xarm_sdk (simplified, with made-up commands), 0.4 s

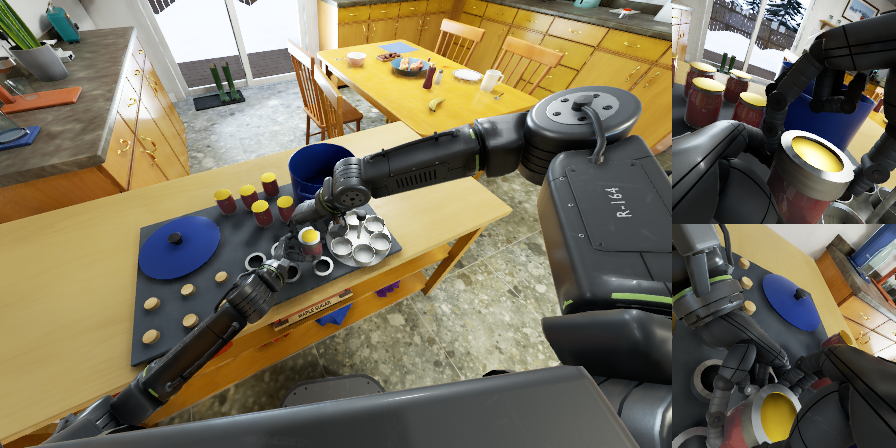R 457 16 127, -1 -2 -100, 35 94 -3, 49, tips 15 8 105, 20 69 106, 6 70 105, -8 36 47, -19 35 42. L 459 18 82, 34 -82 -46, -92 -38 0, 63, tips 12 -1 105, 20 -77 105, 6 -76 105, -8 -34 53, -17 -32 48. Base. Camera 129 -8 584, 61 -8 -79, -12 -99 0
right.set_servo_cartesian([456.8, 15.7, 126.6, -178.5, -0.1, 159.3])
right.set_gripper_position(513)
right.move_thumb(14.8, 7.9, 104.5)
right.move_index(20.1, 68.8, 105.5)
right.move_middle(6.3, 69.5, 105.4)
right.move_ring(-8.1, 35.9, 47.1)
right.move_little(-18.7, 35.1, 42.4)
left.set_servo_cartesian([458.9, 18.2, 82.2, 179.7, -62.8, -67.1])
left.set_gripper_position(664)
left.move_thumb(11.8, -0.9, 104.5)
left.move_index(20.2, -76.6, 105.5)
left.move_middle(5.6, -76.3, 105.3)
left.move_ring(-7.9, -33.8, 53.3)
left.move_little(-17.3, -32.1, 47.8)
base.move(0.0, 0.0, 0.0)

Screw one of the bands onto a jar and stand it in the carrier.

right.set_servo_cartesian([459.6, 16.2, 130.2, -180.2, 0.2, 208.4])
right.set_gripper_position(353)
right.move_thumb(16.8, 46.9, 92.5)
right.move_index(17.1, 48.8, 101.5)
right.move_middle(5.7, 51.2, 100.5)
right.move_ring(-8.1, 35.1, 47.7)
right.move_little(-17.8, 34.5, 43.1)
left.set_servo_cartesian([459.5, 19.0, 82.9, 178.9, -62.6, -95.4])
left.set_gripper_position(644)
left.move_thumb(12.7, -2.2, 104.5)
left.move_index(20.2, -75.7, 105.5)
left.move_middle(5.5, -74.3, 105.3)
left.move_ring(-8.0, -33.8, 54.7)
left.move_little(-17.5, -32.3, 50.1)
base.move(0.0, -0.1, 0.0)
